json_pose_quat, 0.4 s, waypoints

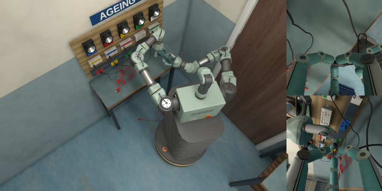R 518 88 960, 65 76 2, -16 17 -97, 22, tips 0 -19 147, 16 9 146, -16 9 146. L 568 136 953, 0 0 -100, -7 -100 0, 9, tips 0 12 132, 10 -3 131, -14 -7 133. Base. Camera -464 432 2298, 45 -6 -89, -21 -98 -3
{"right": {"position": [0.518, 0.088, 0.960], "rotation": [0.695, -0.623, 0.316, -0.171], "gripper": 0.022, "thumb": [0.000, -0.019, 0.147], "index": [0.016, 0.009, 0.146], "middle": [-0.016, 0.009, 0.146]}, "left": {"position": [0.568, 0.136, 0.953], "rotation": [0.002, -0.999, 0.034, 0.001], "gripper": 0.009, "thumb": [0.000, 0.012, 0.132], "index": [0.010, -0.003, 0.131], "middle": [-0.014, -0.007, 0.133]}, "base": [0.000, 0.000, 0.000]}

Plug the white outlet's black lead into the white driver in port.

{"right": {"position": [0.544, 0.115, 0.959], "rotation": [0.701, -0.615, 0.311, -0.182], "gripper": 0.017, "thumb": [0.000, -0.014, 0.146], "index": [0.013, 0.007, 0.146], "middle": [-0.013, 0.008, 0.146]}, "left": {"position": [0.568, 0.136, 0.952], "gripper": 0.000, "thumb": [0.000, 0.009, 0.130], "index": [0.005, -0.003, 0.128], "middle": [-0.006, -0.004, 0.128]}}
